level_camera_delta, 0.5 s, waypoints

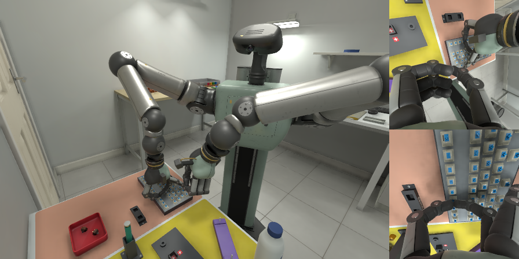R -128 514 532, 2 100 0, 78 -1 63, 0, tips 0 -10 129, 23 101 130, 0 6 131, -23 104 128. L -17 390 469, -42 87 27, -32 -41 85, 0, tips 0 -1 145, 23 -11 108, 0 -12 108, -23 -11 108. Base. Camera 540, 1 39 92, 100 -2 0

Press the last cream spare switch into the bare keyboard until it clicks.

R499514500t500510493i500503497m500483488r500500500 L500500500t500500500i500500499m500500500r500499500 B500500500
